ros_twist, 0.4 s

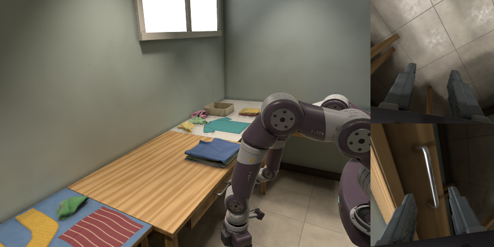R 607 -192 745, 81 0 -59, -59 0 -81, 46. L 398 296 827, 0 0 -100, -76 64 0, 46. Base. Camera 173 857 1485, 53 -78 -32, -84 -54 -7

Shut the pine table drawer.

right_twist: {linear: {x: -0.109, y: -0.001, z: 0.093}, angular: {x: -0.01, y: 0.06, z: 0.00}}
right_gripper: {position: 0.062}
left_twist: {linear: {x: 0.000, y: 0.000, z: 0.000}, angular: {x: 0.00, y: 0.00, z: 0.00}}
left_gripper: {position: 0.046}
cmd_vel: {linear: {x: 0.000, y: 0.000}, angular: {z: 0.000}}
